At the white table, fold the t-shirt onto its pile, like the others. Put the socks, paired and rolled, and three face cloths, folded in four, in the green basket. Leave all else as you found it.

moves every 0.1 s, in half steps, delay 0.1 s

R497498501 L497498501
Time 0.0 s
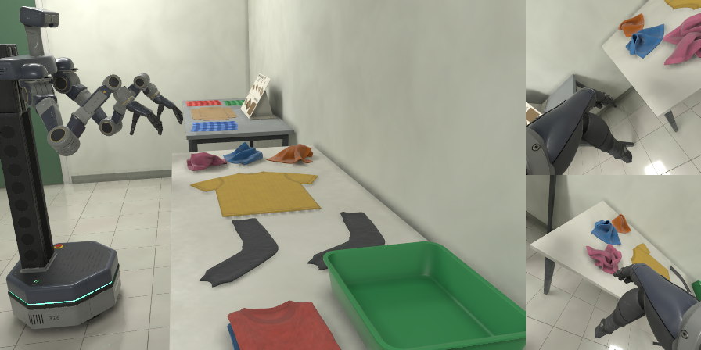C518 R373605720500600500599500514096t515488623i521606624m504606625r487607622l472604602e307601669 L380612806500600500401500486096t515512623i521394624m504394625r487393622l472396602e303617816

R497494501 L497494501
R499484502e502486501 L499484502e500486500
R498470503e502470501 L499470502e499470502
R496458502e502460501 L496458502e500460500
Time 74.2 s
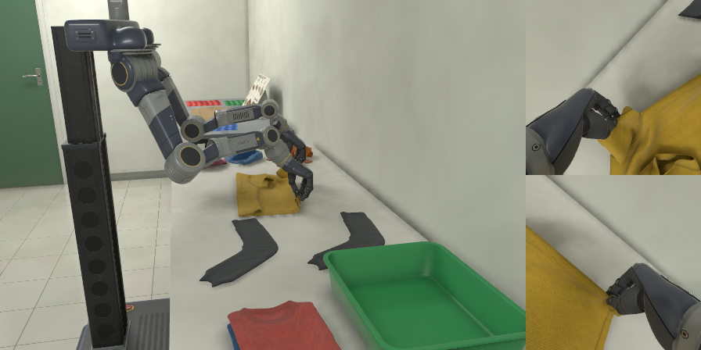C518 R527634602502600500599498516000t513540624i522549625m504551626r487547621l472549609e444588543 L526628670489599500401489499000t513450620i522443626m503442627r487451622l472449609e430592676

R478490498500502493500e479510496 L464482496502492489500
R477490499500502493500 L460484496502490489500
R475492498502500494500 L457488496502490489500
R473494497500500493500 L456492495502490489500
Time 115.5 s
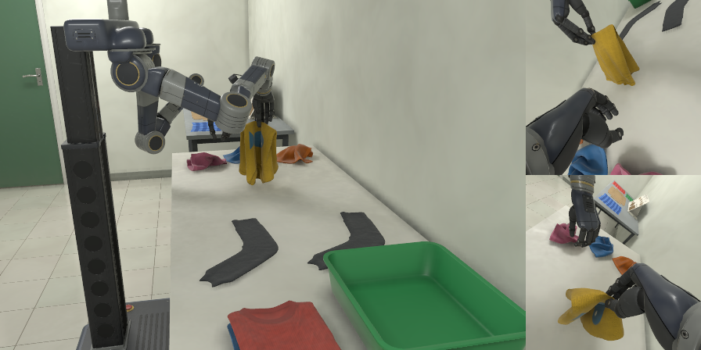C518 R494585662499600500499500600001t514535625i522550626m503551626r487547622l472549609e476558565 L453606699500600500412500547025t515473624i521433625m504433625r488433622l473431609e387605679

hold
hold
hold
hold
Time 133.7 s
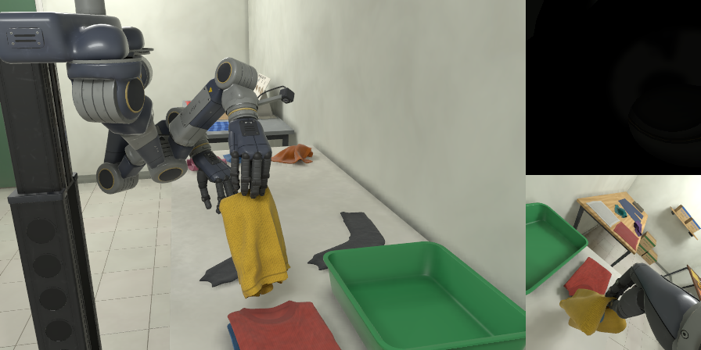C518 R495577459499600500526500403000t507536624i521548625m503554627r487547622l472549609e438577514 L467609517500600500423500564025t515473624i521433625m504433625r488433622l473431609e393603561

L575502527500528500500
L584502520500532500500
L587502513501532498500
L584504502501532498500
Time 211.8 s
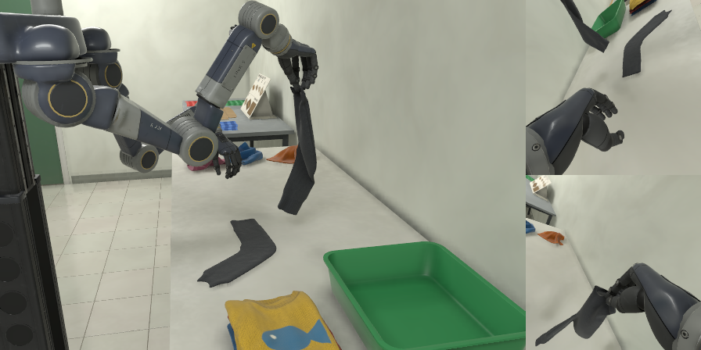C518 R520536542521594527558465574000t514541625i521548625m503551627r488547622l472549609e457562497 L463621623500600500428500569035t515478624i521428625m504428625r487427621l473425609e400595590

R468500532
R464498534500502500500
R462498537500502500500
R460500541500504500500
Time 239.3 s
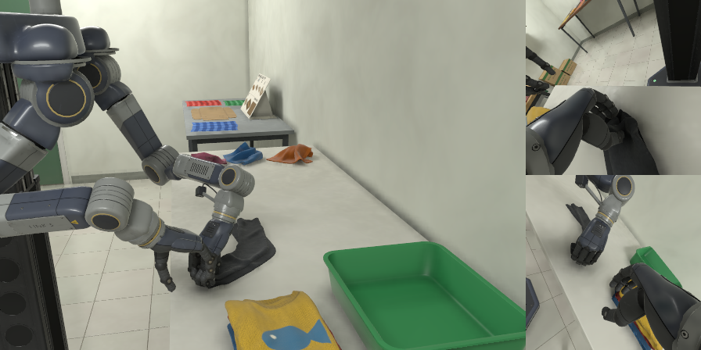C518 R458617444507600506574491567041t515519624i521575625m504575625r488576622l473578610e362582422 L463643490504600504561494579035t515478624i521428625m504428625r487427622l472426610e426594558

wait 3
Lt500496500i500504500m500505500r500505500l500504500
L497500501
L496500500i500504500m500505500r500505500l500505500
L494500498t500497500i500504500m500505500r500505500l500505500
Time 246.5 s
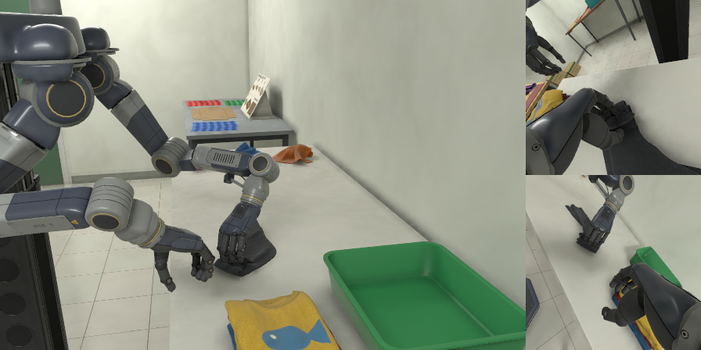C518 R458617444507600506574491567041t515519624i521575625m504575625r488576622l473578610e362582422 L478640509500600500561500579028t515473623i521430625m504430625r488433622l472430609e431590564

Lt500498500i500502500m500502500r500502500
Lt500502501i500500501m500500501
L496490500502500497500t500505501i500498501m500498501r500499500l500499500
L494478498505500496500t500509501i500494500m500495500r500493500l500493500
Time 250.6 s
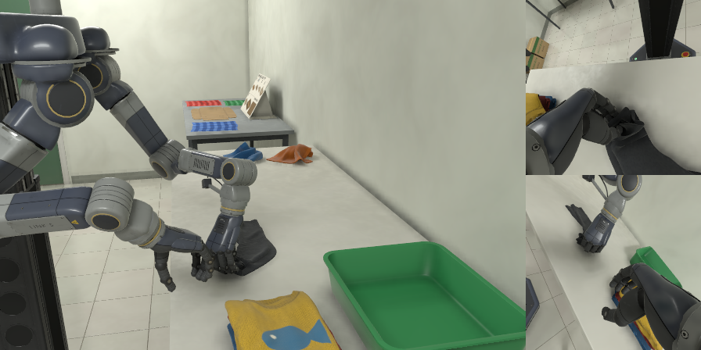C518 R458617444507600506574491567041t515519624i521575625m504575625r488576622l473578610e362582422 L475642502522594527559466573011t515467625i521441626m504442625r488444622l472441609e431591561

Lt500493500i500506500m500505500r500506500l501506500
Lt500491499i500507499m500506499r500505500l500506500
Lt500495498i500508498m500506499r500504500l500505500
Li500508498m500507499
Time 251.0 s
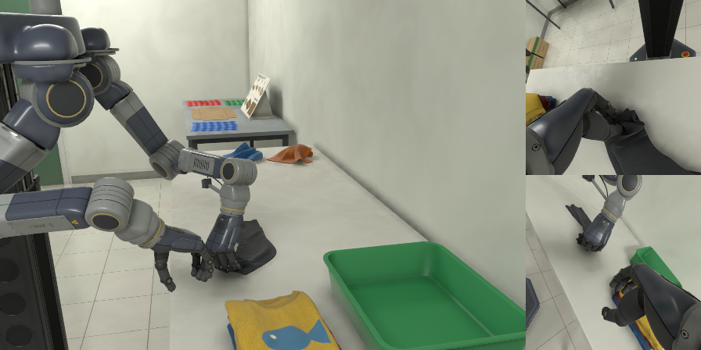C518 R458617444507600506574491567041t515519624i521575625m504575625r488576622l473578610e362582422 L475642502522594527559466573005t514466626i521445626m504446626r488451622l472449610e431591561

Lm500507499
Lt501487497i499503498m500502498
Lt502478494i499507497m501502497
L501492506492498505500t503471490i499511495m501504496
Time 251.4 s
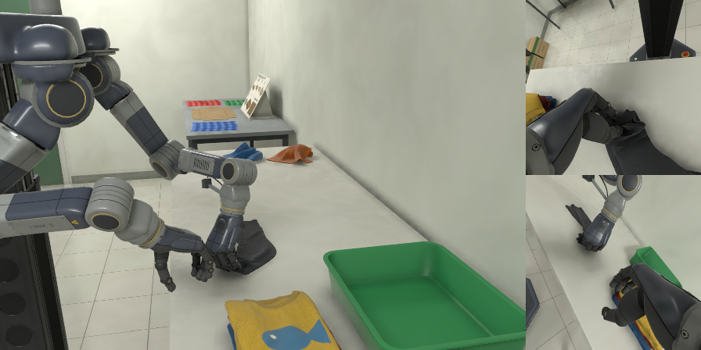C518 R458617444507600506574491567041t515519624i521575625m504575625r488576622l473578610e362582422 L475642502522594527559466573004t514468626i521448626m503449626r488452622l473451609e431591561

L505484508485498512500t503471490m501507497
L505482510481500514500
L505480510480500516500
L505480510480500516500
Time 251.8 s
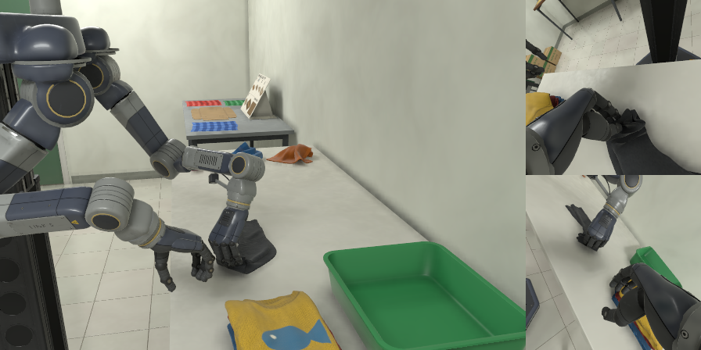C518 R458617444507600506574491567041t515519624i521575625m504575625r488576622l473578610e362582422 L475639503515597518561477576002t515464626i523447626m504447626r487452622l473451609e431590562

L505482510481500514500t503473489i497514494
L510484514480498516500
L513488520478498519500
L515490524475498520500i498515494
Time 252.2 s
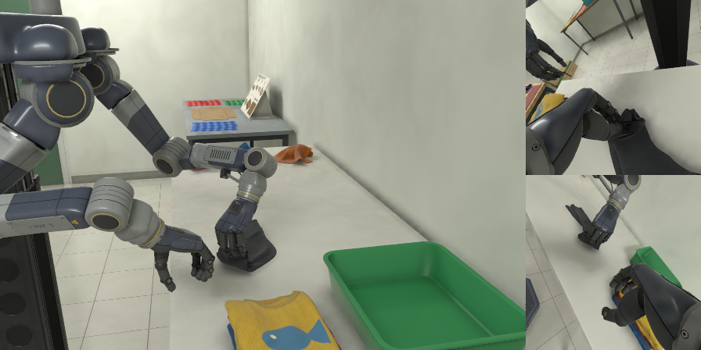C518 R458617444507600506574491567041t515519624i521575625m504575625r488576622l473578610e362582422 L477635505500600501562499578002t515464625i522446626m504446627r487452622l473451609e433589563

L514492523475498520500
L508494514483498513500
hold
hold
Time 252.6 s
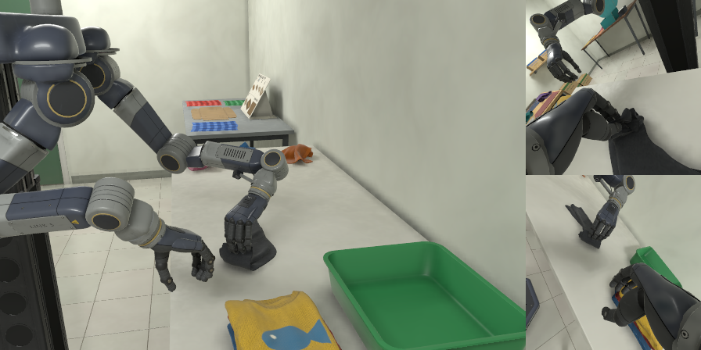C518 R458617444507600506574491567041t515519624i521575625m504575625r488576622l473578610e362582422 L480634508489598486560518578002t515463625i522445627m504446627r487452622l473451609e435587564

L497500501
hold
L501500506499500502500
L509502515492498505500
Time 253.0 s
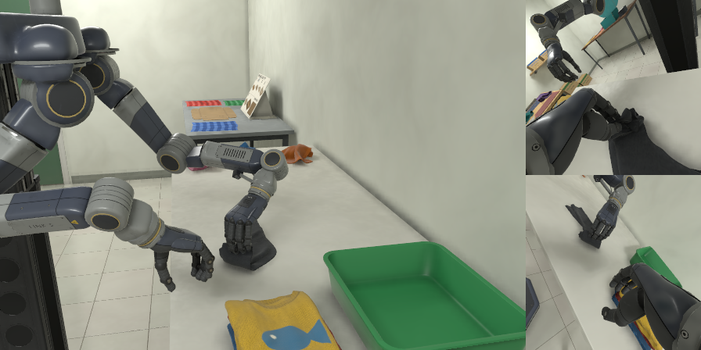C518 R458617444507600506574491567041t515519624i521575625m504575625r488576622l473578610e362582422 L480634508489598486560518578002t515463625i522445627m504446627r487452622l473451609e435587564

L515502521487494509500
L515502524486494510500
L515504524487494509500
L513510520487494509500
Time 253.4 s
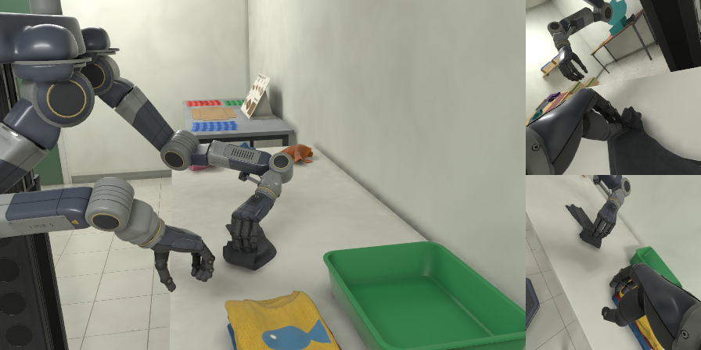C518 R458617444507600506574491567041t515519624i521575625m504575625r488576622l473578610e362582422 L482634512484596478556528578002t515463625i522445627m504446627r487452622l473451609e438585564

L510512518488496507500
L508514517490496505500
L506512513490496505500
L502506508
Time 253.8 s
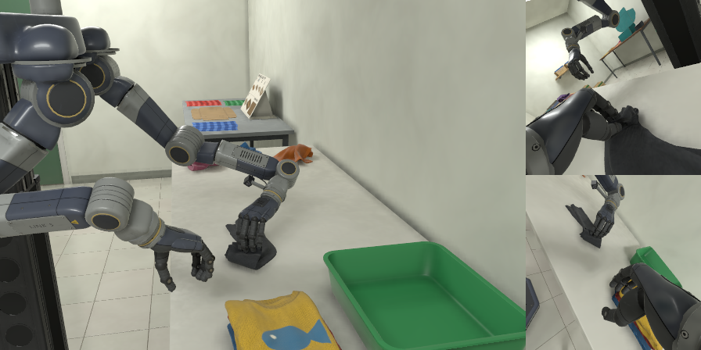C518 R458617444507600506574491567041t515519624i521575625m504575625r488576622l473578610e362582422 L485637516479592467551539577002t515463625i522445627m504446627r487452622l473451609e441581564

hold
hold
L499500502505500496500t502475490i498514494r500500499l499499500
L499500502510500495500t501488495i499504497m500500497r499492500l498492501
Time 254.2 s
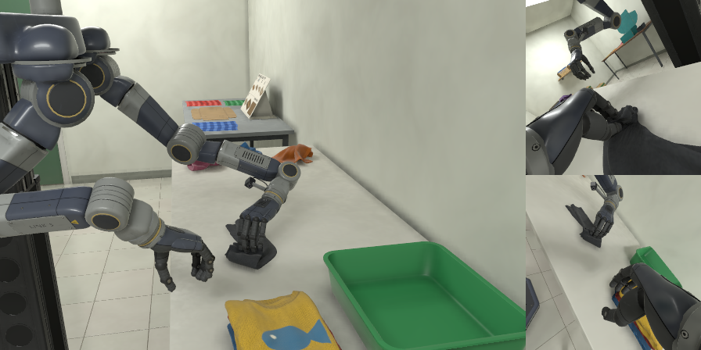C518 R458617444507600506574491567041t515519624i521575625m504575625r488576622l473578610e362582422 L486638516478592467550540577002t515463625i522445627m504446627r487452622l473451609e443580563

L498500503512500493500t500505498i500488500m500488499r499480502l498480501
L498500503512500493500t500514499i500485499m500484499r500479500l500482500
L501500503512500493500t500516500i499485499m500486499r501486499l501485499
L499500502510498492500i499492499m500493499
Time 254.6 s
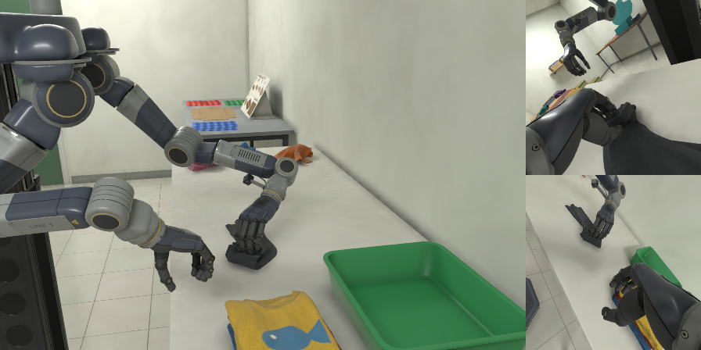C518 R458617444507600506574491567041t515519624i521575625m504575625r488576622l473578610e362582422 L486638517483595475552530580023t515471624i521433626m504433626r487432622l471432610e440582565

L499500502510498492500t500504500i500498500m500498500l501496499
L500500504513500491500r500499500
L502500508516500489500t500499500
L505500510520500487500
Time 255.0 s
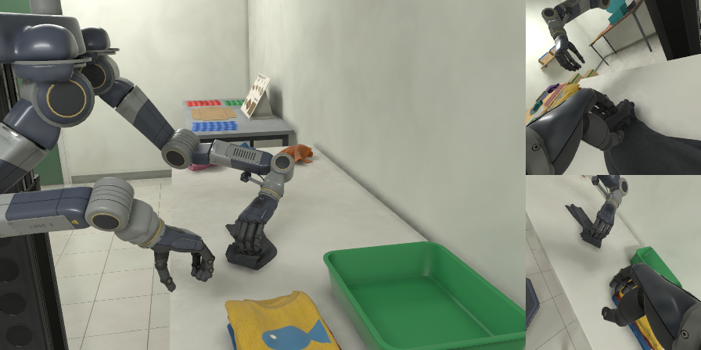C518 R458617444507600506574491567041t515519624i521575625m504575625r488576622l473578610e362582422 L487639518490598484553519582034t515478624i521429625m504429625r487429622l472427609e438584566

L508500514523500486500
L506500513520500487500
L503500507513500491500
hold
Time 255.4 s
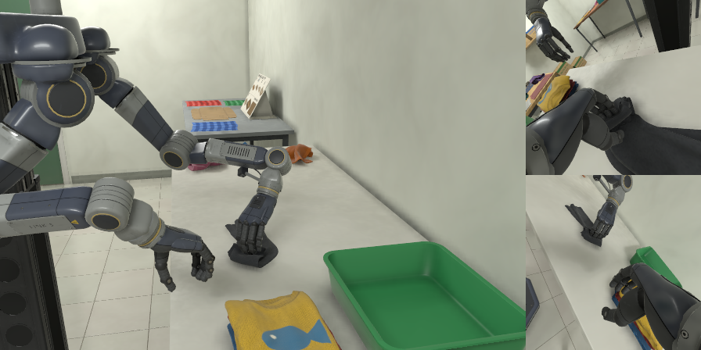C518 R458617444507600506574491567041t515519624i521575625m504575625r488576622l473578610e362582422 L489639521499600499554501584033t515477624i521429625m504429625r487429622l472427609e436585568

hold
L499498502
Lt500503500i500498500m500498500r500497500l500497500
L497488501501500498500t500511500i500490500m500490500r500490500l501493500e499498509
L496476500504498498500t500510500r500490500l501493500e495498511
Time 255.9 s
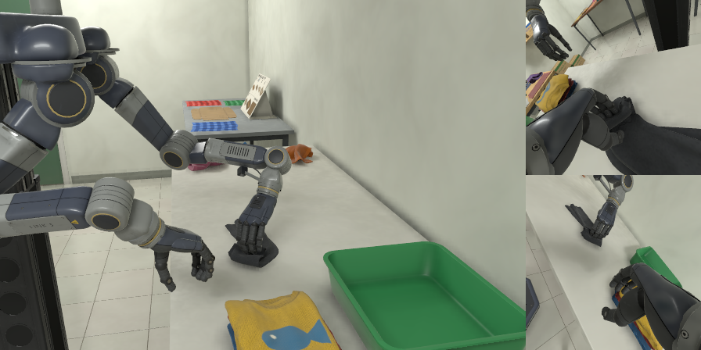C518 R458617444507600506574491567041t515519624i521575625m504575625r488576622l473578610e362582422 L489639521500600500554500584036t515479624i521427625m504427625r487427622l473425609e436585568

L494470498505496496500l500494500
L493470496505496496500l499496500
L486472484508494495500l499497500
L477476469512492493500
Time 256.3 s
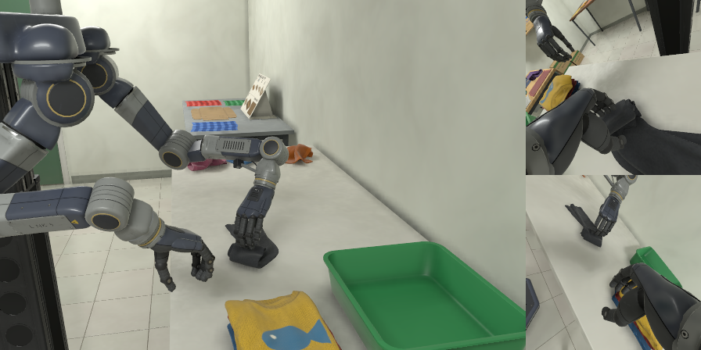C518 R458617444507600506574491567041t515519624i521575625m504575625r488576622l473578610e362582422 L489633521503600504552496585053t515487624i521419625m504419625r487418622l473418609e435585570

L470478462514492492500
L470478462514492492500
L481486474508494495500
L492496490
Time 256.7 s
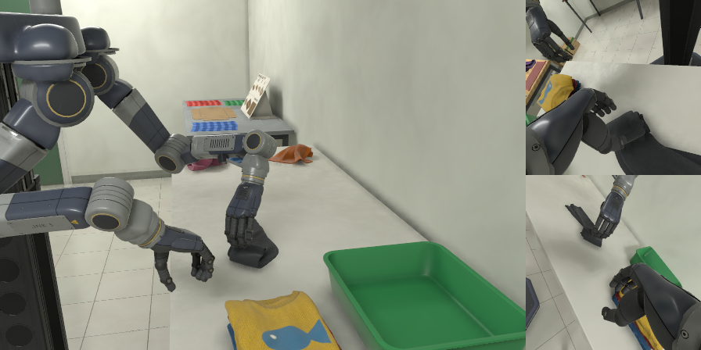C518 R458617444507600506574491567041t515519624i521575625m504575625r488576622l473578610e362582422 L483628513508599515546483587054t515488624i521419625m504419625r487418622l472416609e433588568

hold
hold
L501508498509504494500
L503516495519508488500
